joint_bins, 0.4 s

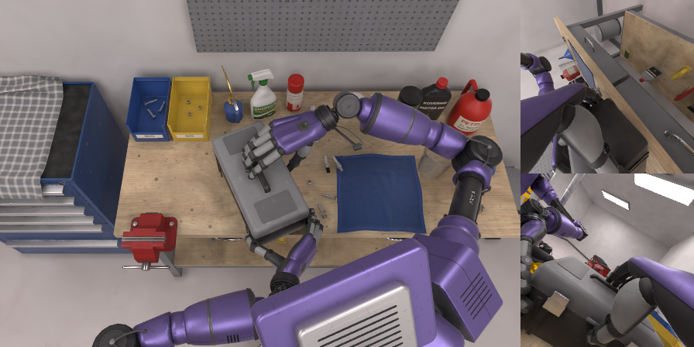R joints 43 72 -33 111 128 -52 -52, 663 -356 164, 17 47 -87, 30 81 50, 146, tips 26 -3 218, 37 169 220, 7 169 219, -22 169 213, -49 171 185. L joints 81 6 -102 128 5 -69 -5, 519 -242 60, 90 -27 -33, 35 91 21, 168, tips 27 29 209, 32 -200 207, 5 -196 210, -22 -192 208, -49 -189 174. Torso joints 433. Camera 188 151 1509, 33 -31 -89, -70 -71 -1

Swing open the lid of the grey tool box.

128 128 128 128 128 128 128 184 129 135 128 128 123 128 128 125 128 129 128 128 128 128 128 128 128 128 128 128 128 128 255 128 128 128 128 128 128 128 128 128 128 128 128 128 128 128 128
